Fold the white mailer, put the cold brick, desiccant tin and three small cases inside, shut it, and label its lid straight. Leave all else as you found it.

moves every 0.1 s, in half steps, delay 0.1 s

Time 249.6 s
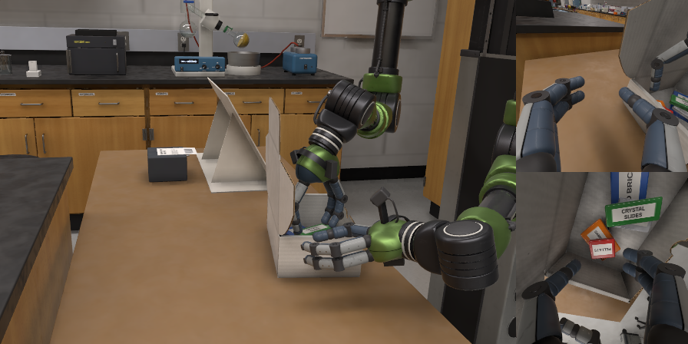C516 R530588478500600499583500555060t500461645i512538646m488538646e577551566 L527584440408525531532500595049t500533645i512467646m488467646e623551473

R550472488474550469500
R556494485471560464500
R556500485467566461500
R550498483467568461500
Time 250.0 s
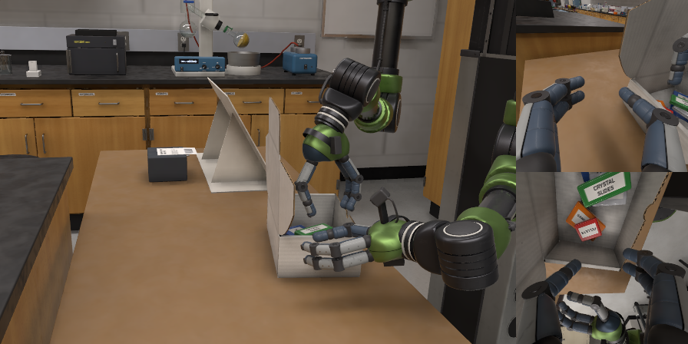C516 R538581476513598484594493534060t500461645i512538646m488538646e577551567 L527584440408525531532500595049t500533645i512467646m488467646e623551473

R543496483468570463500
R535494485470570462500
R526490485471570464500
R521490488471572464500
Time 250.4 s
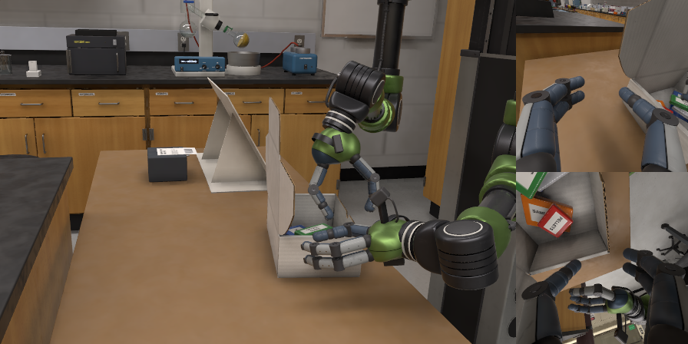C516 R545580472523589459597475499060t500461645i512538646m488538646e579551572 L527584440408525531532500595049t500533645i512467646m488467646e623551473

R514488492473572464500
R507488496474574466500
R502488499475574468500
R496490505476574470500
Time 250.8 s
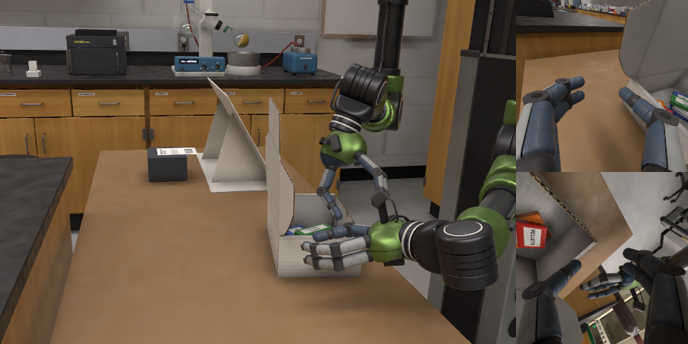C516 R548578470518576438582454467060t500461645i512538646m488538646e581551577 L527584440408525531532500595049t500533645i512467646m488467646e623551473

R490490510478576469500
R485490518479576471500
R481494524479578471500
R480496530480578472500
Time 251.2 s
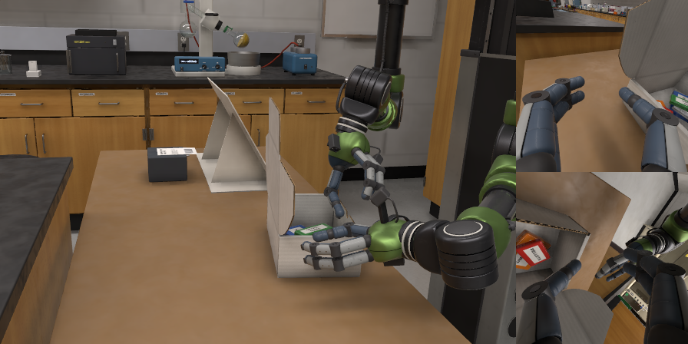C516 R546576471500565424553436445060t500461645i512538646m488538646e583551582 L527584440408525531532500595049t500533645i512467646m488467646e623551473

R478498538483578473500
R476500543484578475500
R475502550486580476500
R477504557486580476500
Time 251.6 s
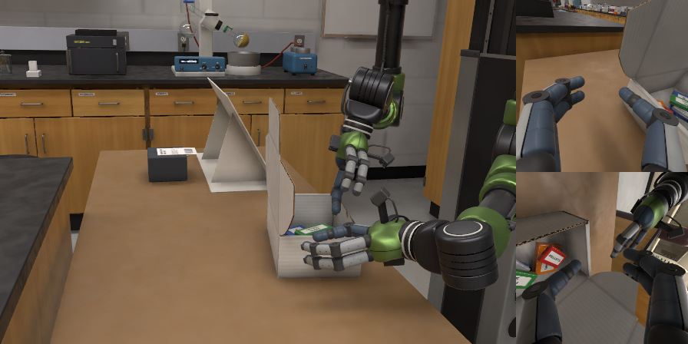C516 R542576476475559423515424437060t500461645i512538646m488538646e585551587 L527584440408525531532500595049t500533645i512467646m488467646e623551473

R477506566487580477500
R481508572488582479500
R484508578491582480500
R489510584492582482500
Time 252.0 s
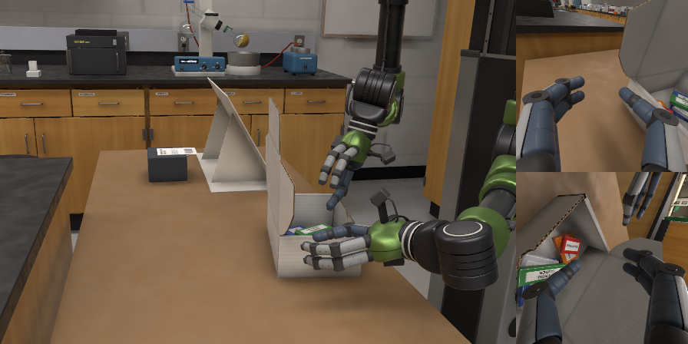C516 R537577486450559436477420445060t500461645i512538646m488538646e586550592 L527584440408525531532500595049t500533645i512467646m488467646e623551473

R492510585493580483500
R497510577494570485500
R498506563496556489500
R500504541499534494500
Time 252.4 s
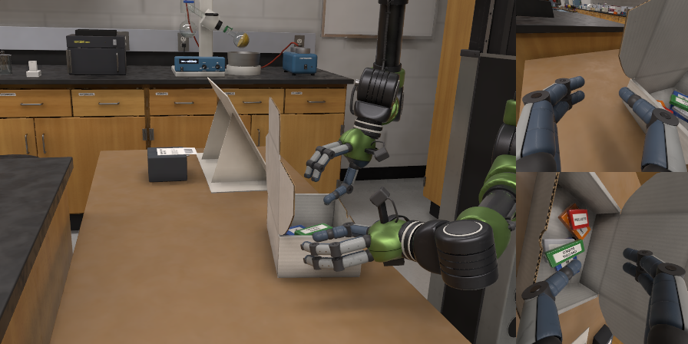C516 R535578500433562460448422466060t500461645i512538646m488538646e587549596 L527584440408525531532500595049t500533645i512467646m488467646e623551473

hold
R502500508500506500500
hold
hold
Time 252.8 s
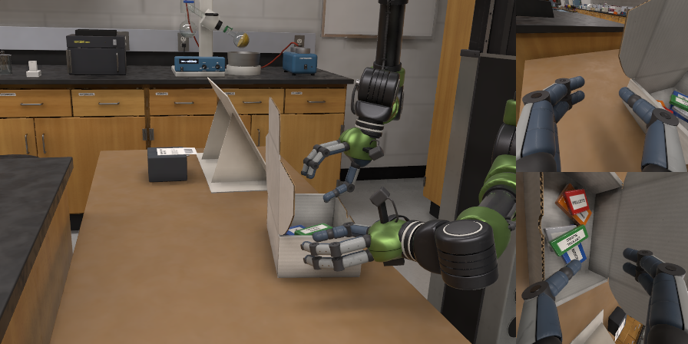C516 R535579505429564470441423474060t500461645i512538646m488538646e587549598 L527584440408525531532500595049t500533645i512467646m488467646e623551473

hold
R500496500 L501496502
R500486500e500486500 L501484502e499486498
R501470502e500470500 L501470502e499470498
R501452502e500454500 L501452502e499454498
